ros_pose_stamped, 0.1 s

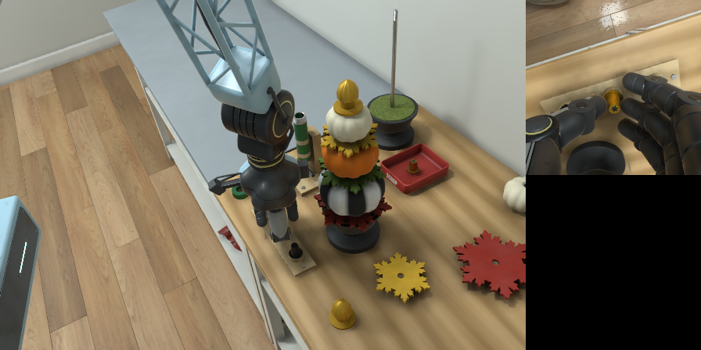R 533 276 46, 0 10 -100, 10 99 9, 15, tips 0 -20 176, 30 18 178, 0 18 178, -30 17 178. Camera 479 -327 730, 5 73 -68, 97 -21 -15
pose: {position: {x: 0.5335, y: 0.2757, z: 0.0459}, orientation: {x: -0.048, y: -0.998, z: -0.047, w: 0.003}}
gripper: {position: 0.0146}
thumb: {thumb_x: 0.0000, thumb_y: -0.0197, thumb_z: 0.1759}
index: {index_x: 0.0303, index_y: 0.0179, index_z: 0.1783}
middle: {middle_x: 0.0000, middle_y: 0.0182, middle_z: 0.1784}
ring: {ring_x: -0.0303, ring_y: 0.0170, ring_z: 0.1781}

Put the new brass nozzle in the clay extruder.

pose: {position: {x: 0.5335, y: 0.2759, z: 0.0464}, orientation: {x: -0.048, y: -0.998, z: -0.048, w: 0.002}}
gripper: {position: 0.0095}
thumb: {thumb_x: 0.0000, thumb_y: -0.0175, thumb_z: 0.1757}
index: {index_x: 0.0303, index_y: 0.0169, index_z: 0.1783}
middle: {middle_x: 0.0000, middle_y: 0.0162, middle_z: 0.1784}
ring: {ring_x: -0.0303, ring_y: 0.0159, ring_z: 0.1778}
